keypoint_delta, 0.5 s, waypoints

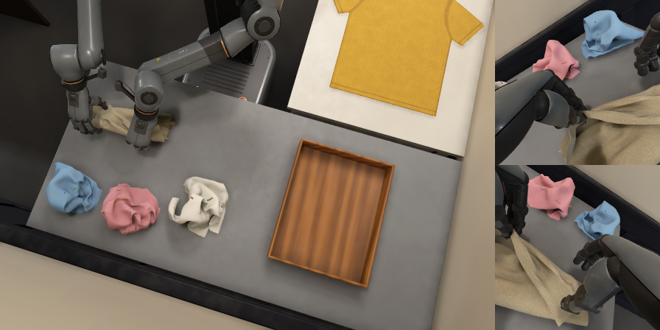R -468 1103 379, 18 98 2, -29 7 -95, 60, tips 17 8 124, 27 85 125, 6 85 125, -16 86 121. L -337 1104 316, -15 98 10, 28 -6 96, 0, tips 16 -40 125, 24 -54 126, 6 -52 127, -13 -47 121. Base. Camera 1165, 0 98 20, 100 0 0

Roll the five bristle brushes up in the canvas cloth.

R499485496498501495500500503t500500500i500500500m500499500r500500500 L497495491500501495500500495t502479492i499513495m500509496r500499500 B500500500
